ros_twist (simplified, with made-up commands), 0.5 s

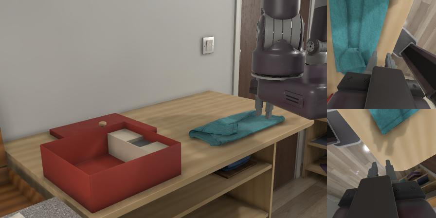R 362 -182 78, 14 0 -99, 99 -1 14, 26. L 299 54 82, 11 -6 -99, -88 -47 -7, 26. Base. Camera -724 779 456, 91 -32 -28, -33 -94 -2

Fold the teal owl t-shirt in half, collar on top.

right_twist: {linear: {x: 0.015, y: 0.033, z: 0.007}, angular: {x: 0.10, y: 0.04, z: -0.46}}
right_gripper: {position: 0.032}
left_twist: {linear: {x: 0.087, y: -0.027, z: 0.015}, angular: {x: 0.10, y: 0.12, z: -0.53}}
left_gripper: {position: 0.031}
cmd_vel: {linear: {x: 0.000, y: 0.000}, angular: {z: 0.002}}
